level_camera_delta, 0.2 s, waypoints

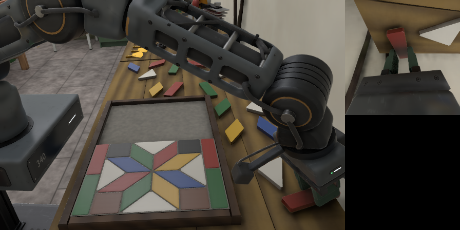R 206 343 348, 34 93 11, -30 0 95, 25. Camera 365, -3 50 87, 100 6 0

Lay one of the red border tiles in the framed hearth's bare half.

R492473505499496502494
